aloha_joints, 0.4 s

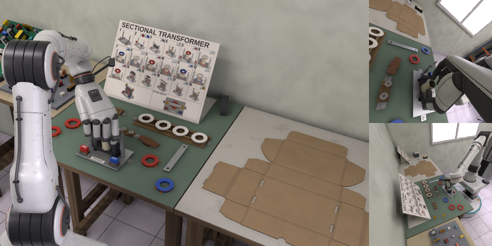R joints -20 15 102 -58 116 112, 478 58 59, -1 0 -100, -59 -81 1, 19, tips 24 38 155, 24 95 157, 9 61 99, -14 58 87, -31 57 79. Torso joints 357. Base. Camera -444 -493 899, 77 24 -58, 33 -94 5
[-0.352, 0.270, 1.788, -1.011, 2.022, 1.949, 0.14, 0.024, 0.038, 0.155, 0.024, 0.095, 0.157, 0.009, 0.061, 0.099, -0.014, 0.058, 0.087, -0.031, 0.057, 0.079, 0.357, 0.000, 0.000, 0.000]

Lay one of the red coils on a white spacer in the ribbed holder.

[-0.353, 0.248, 1.761, -1.051, 2.092, 1.893, 0.14, 0.024, 0.037, 0.155, 0.024, 0.095, 0.157, 0.009, 0.062, 0.105, -0.014, 0.058, 0.092, -0.030, 0.056, 0.084, 0.357, 0.000, 0.000, 0.000]
